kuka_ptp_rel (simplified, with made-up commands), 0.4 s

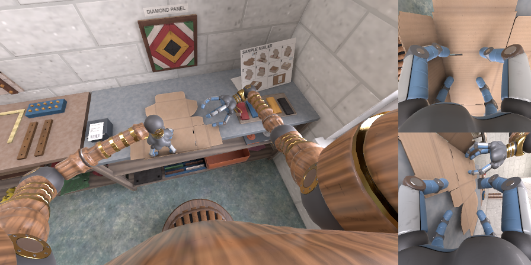R joints 44 40 -57 49 102 -100 -52, 659 -207 895, -21 93 -31, 77 35 53, 107, tips 0 -63 179, 63 0 179, 0 64 179, -63 0 179. L joints 48 50 -108 112 38 -90 -67, 548 99 846, 15 4 -99, 72 68 14, 97, tips 0 59 179, 60 0 179, 0 -58 178, -61 -1 180. Torso joints 465. Base. Camera 99 -16 1693, 49 -11 -86, -22 -97 0

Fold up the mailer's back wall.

R: PTP_REL {A1 -0.70, A2 -0.46, A3 0.19, A4 0.32, A5 -0.20, A6 0.75, A7 0.32}
R: GRIP(107.6)
L: PTP_REL {A1 1.71, A2 0.08, A3 -3.69, A4 3.04, A5 -6.68, A6 1.20, A7 3.02}
L: GRIP(104.1)
L: SET_middle({middle_x 0.3, middle_y -2.4, middle_z 0.6})
L: SET_ring({ring_x 0.4, ring_y -0.1, ring_z -1.3})
